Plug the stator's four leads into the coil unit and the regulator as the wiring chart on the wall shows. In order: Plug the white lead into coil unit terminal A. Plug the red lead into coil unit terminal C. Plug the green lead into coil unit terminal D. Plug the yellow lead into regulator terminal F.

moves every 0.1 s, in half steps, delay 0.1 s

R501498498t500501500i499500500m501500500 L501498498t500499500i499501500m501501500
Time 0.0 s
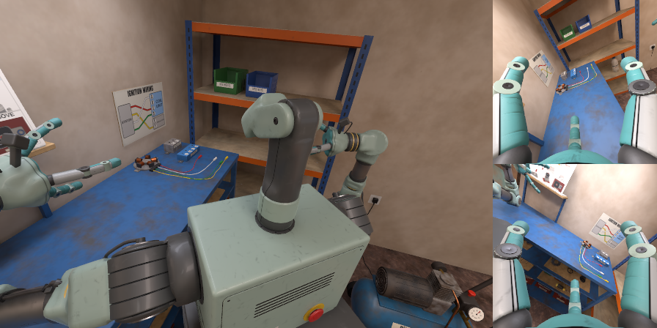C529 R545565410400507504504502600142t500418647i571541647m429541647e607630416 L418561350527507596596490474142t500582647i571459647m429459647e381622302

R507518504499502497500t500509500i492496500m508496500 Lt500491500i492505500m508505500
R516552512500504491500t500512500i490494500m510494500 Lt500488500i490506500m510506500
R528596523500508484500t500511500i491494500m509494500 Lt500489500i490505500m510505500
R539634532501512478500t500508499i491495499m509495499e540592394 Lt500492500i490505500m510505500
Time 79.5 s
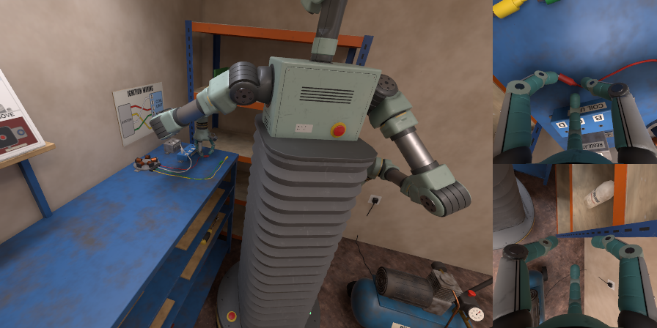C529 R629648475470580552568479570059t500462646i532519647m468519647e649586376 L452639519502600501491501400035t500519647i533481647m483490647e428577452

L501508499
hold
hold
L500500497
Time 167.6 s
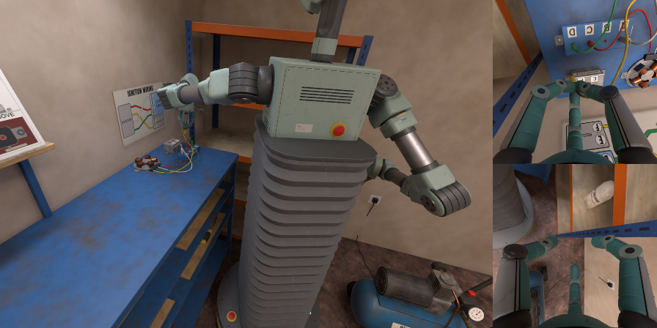C529 R629648475470580553568479570059t500462646i532519647m468519647e649586376 L421611542487599494512496401000t500508646i507497644m493496647e429555475

L419532501488516510500t500497499i501499501m504503498
L453524503t500498499i502498501m504502498
Lm503502498
Li502498501
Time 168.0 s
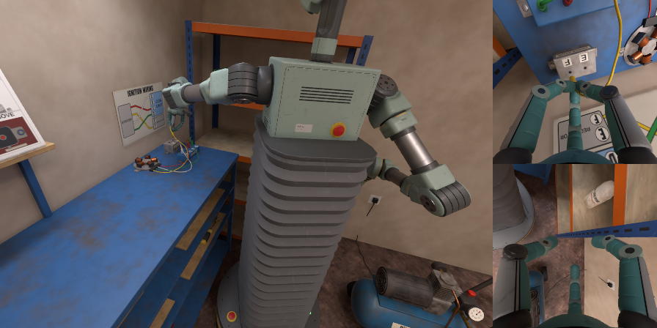C529 R628648475470580552568479570059t500462646i532519647m468519647e649586376 L406616542481597488503488401001t500509647i507496644m492496647e433555480

Lm502502499
L501498499
L501498499i499500500m504502498
Lt500497499i499501500
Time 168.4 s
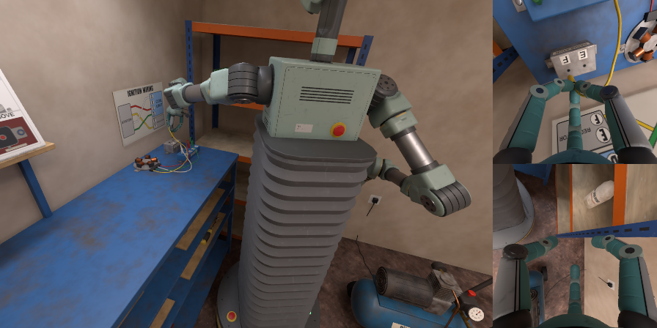C529 R629648475470580553568479570059t500462646i532519647m468519647e649586376 L405616542480597488502488401003t500509646i509495645m492496647e433555481

hold
Lt500498499m503502498
Li501500500m503502499
L503496497m502502499
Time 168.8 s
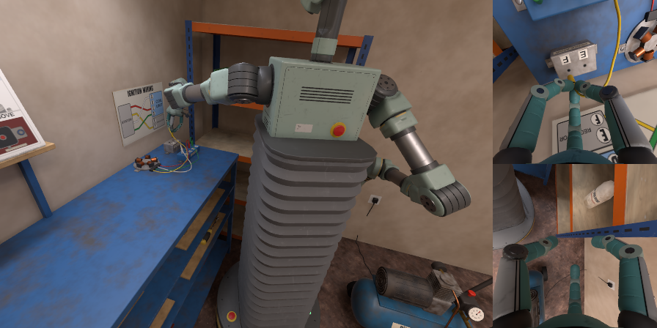C529 R629648475470580552568479570059t500462646i532519647m468519647e649586376 L405617542480597488503488401002t500508647i509495645m493495647e433555481

L503494497
hold
Lt500499499
hold
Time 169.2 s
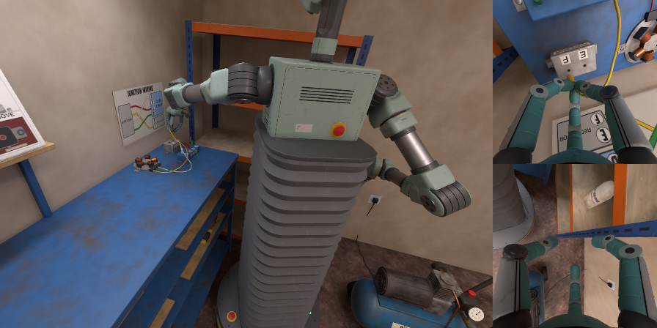C529 R629648475470580552568479570059t500462646i532519647m468519647e649586376 L405617542480597488502488401003t500509647i510495645m493495647e433555481

Lm502501499
Lt500497499i499501500m503502498
Lt500496498i497501499m505503497
L501500499497500500500
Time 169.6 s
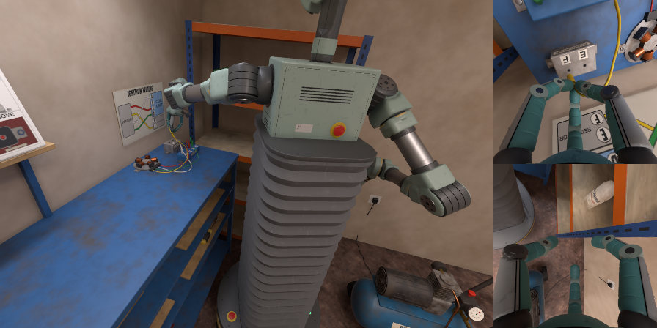C529 R629648475470580552568479570059t500462646i532519647m468519647e649586376 L405616542480597488503488401003t500509646i510495645m493496647e433555481

L500506500493500499500
L501510501490500496500
L501512501487500496500
L501510499490500496500t500497499m504503498
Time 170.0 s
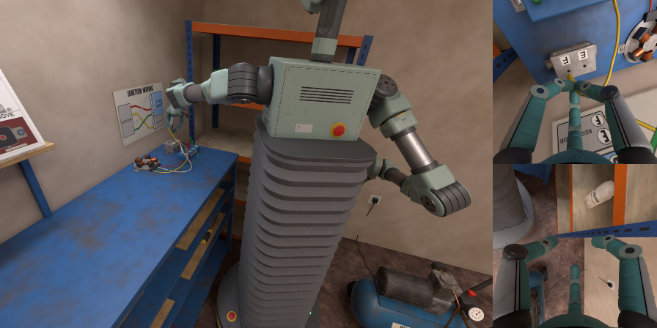C529 R629648475470580553568479570059t500462646i532519647m468519647e649586376 L405617542480597485502485401002t500509646i509495645m493496646e435555483

hold
Li499501499
Li499500500m503502498
Lt500498499
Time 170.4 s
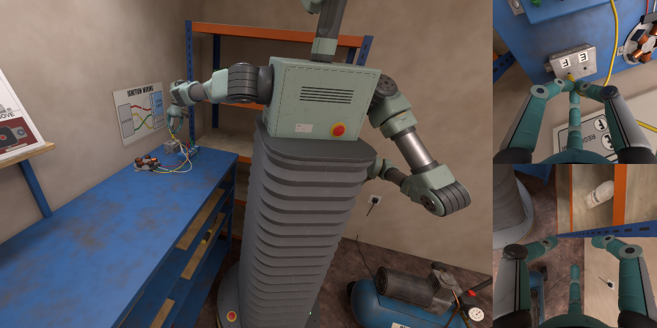C529 R629648476470580552568479570059t500462646i532519647m468519647e649586376 L405619542482597481502481402002t500509646i509495645m493496647e439554488

Li500500501m502502499
hold
hold
hold
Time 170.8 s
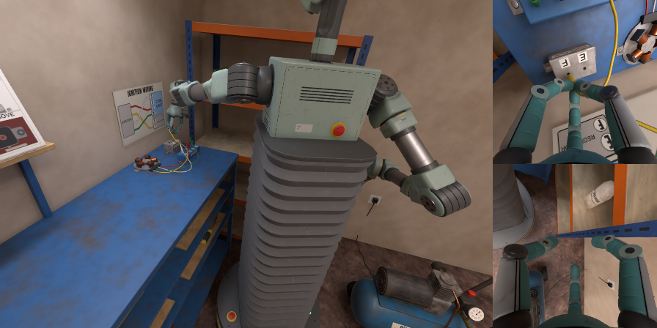C529 R629648475470580552568479570059t500462646i532519647m468519647e649586376 L405619542482597481502481402003t500509646i510494646m493495647e439554488

L503498497
L503500497i500500499
L503502497
L503504497t500499500m502501499
L503504497
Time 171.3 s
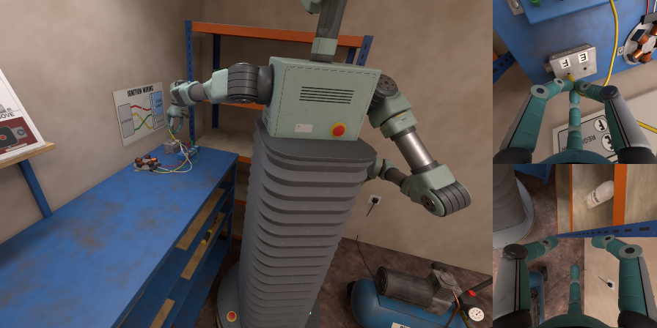C529 R629648475470580552568479570059t500462646i532519647m468519647e649586376 L405620542482597481502481402003t500509647i510494646m493495647e440554488

L503504497
L503504497
L503504497
L501506499
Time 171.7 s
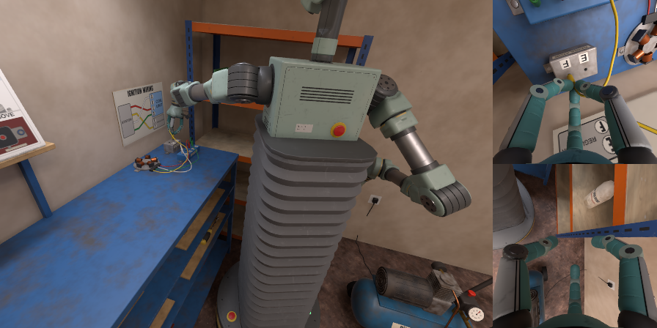C529 R629648475470580552568479570059t500462646i532519647m468519647e649586376 L405620542482597481502481402003t500509647i510494646m493495647e440554488

hold
L501506496
hold
L500502494
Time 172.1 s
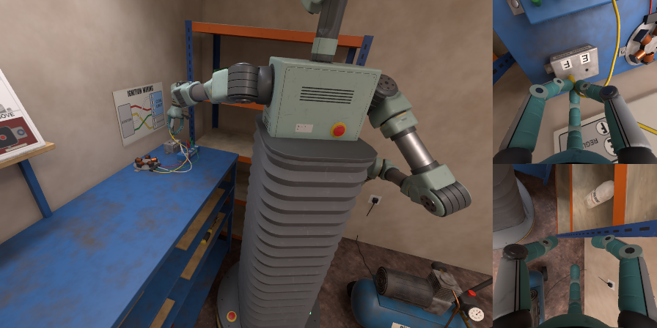C529 R629648475470580552568479570059t500462646i532519647m468519647e649586376 L405621543482597481502481402003t500509647i510494645m493496646e441554489

Li500500501
hold
hold
L500502494507500493500
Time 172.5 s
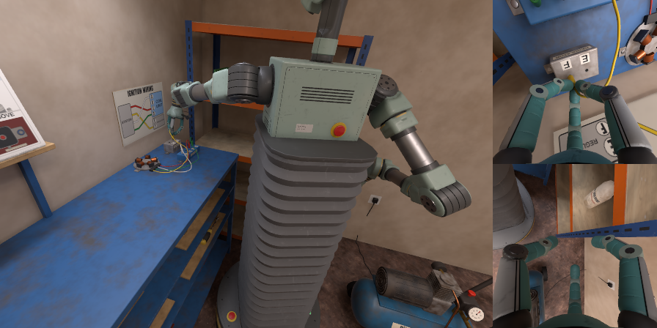C529 R629648475470580553568479570059t500462646i532519647m468519647e649586376 L405621543482597481502481402003t500509647i510494646m493496647e441554489

L498502493512500487500
L497502492521500481500
L495502490523498478500
L495502490525498477500
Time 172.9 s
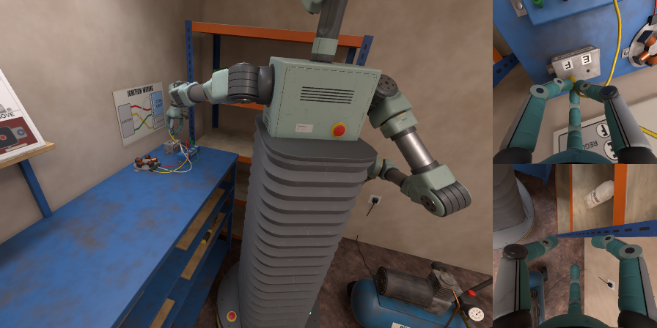C529 R629648476470580552568479570059t500462646i532519647m468519647e649586376 L405621543487598486501486401003t500509647i510494646m493496646e438555485

L494502492523498478500
L497502494518500484500
hold
L500500497505500494500
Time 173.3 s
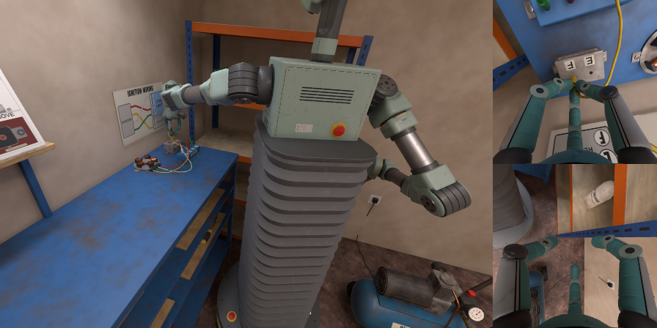C529 R629648475470580553568479570059t500462646i532519647m468519647e649586376 L405622542498600497501497400003t500509647i510494646m493496646e432557478

hold
hold
hold
L503504497
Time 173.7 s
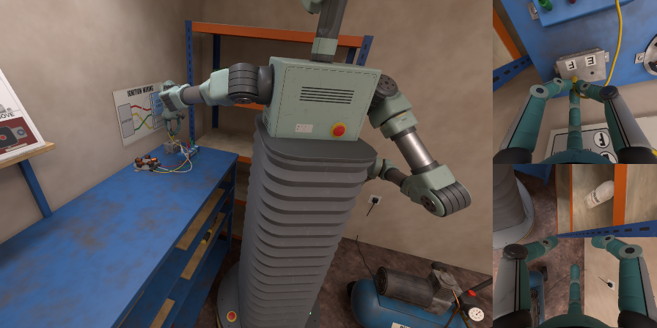C529 R629648475470580552568479570059t500462646i532519647m468519647e649586376 L405622542500600500501500400004t500509647i511494647m493496646e431557477

L504508496
L504512496
L503514494
L501518496
L501520496
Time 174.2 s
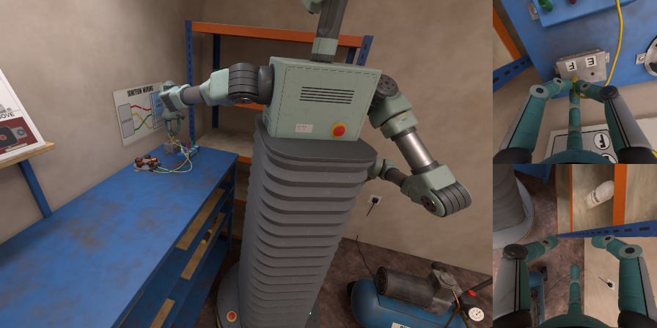C529 R629648475470580553568479570059t500462646i532519647m468519647e649586376 L405622542500600500501500400003t500509647i511494647m493496646e431557477

L501522496
L503522494
L503522494
hold
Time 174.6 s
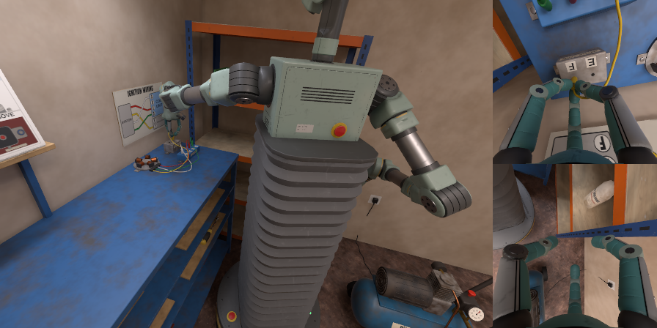C529 R629648475470580553568479570059t500462646i532519647m468519647e649586376 L405623542500600500501500400003t500509647i511494647m494496646e432557478

hold
hold
L503510497
L503506497
L503498500
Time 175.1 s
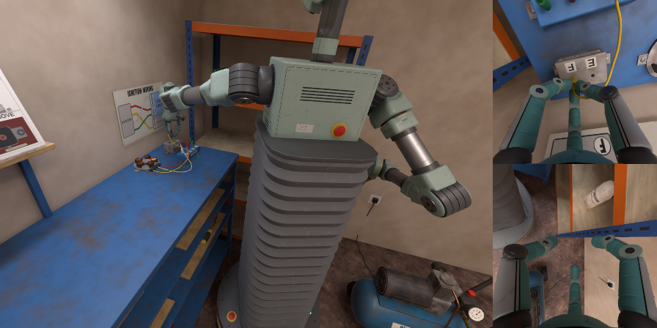C529 R629648475470580553568479570059t500462646i532519647m468519647e649586376 L405624542500600500501500400003t500509647i511493646m493495646e432558477

L503492500
L503490500
hold
hold
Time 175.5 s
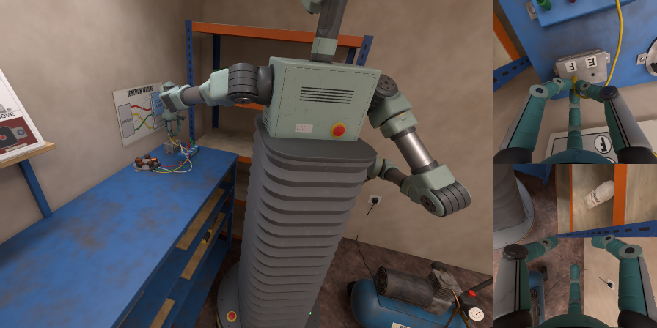C529 R628648476470580552568479570059t500462646i532519647m468519647e649586376 L405623542500600499501499400004t500509647i511493647m493496646e432557478

hold
hold
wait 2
L503496500t500506500i505497500m495497501
Lt500519500i515491500m483490501
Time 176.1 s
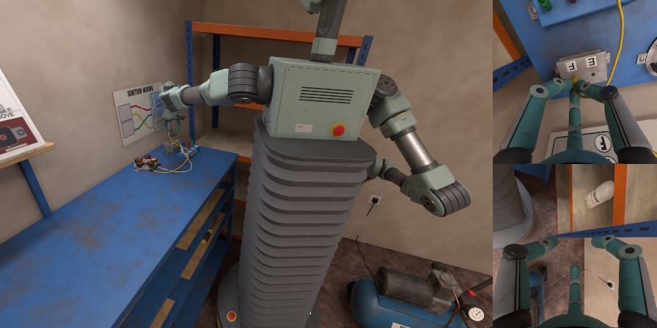C529 R628648475470580552568479570059t500462646i532519647m468519647e649586376 L405623542500600500501500400004t500509647i511494647m493496647e431557477

L506490500t500527500i521488500m475486500
L513468504t500522499i518490500m478488499
L527442509
L544412512m494497500
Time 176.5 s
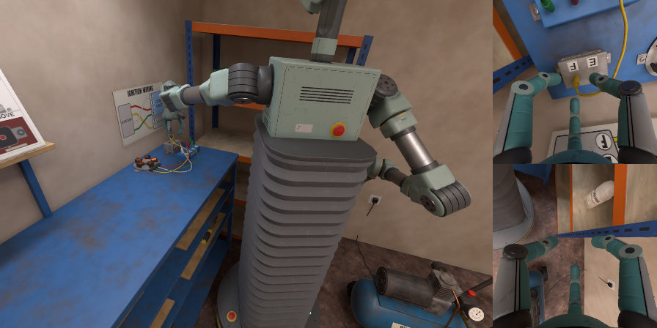C529 R629648475470580552568479570059t500462646i532519647m468519647e649586376 L406621543500600500501500400054t500536647i530483647m470483647e431557478

L562392507t500502500
L570380487503500503500
L575380464504500507500
L576404443512500514500
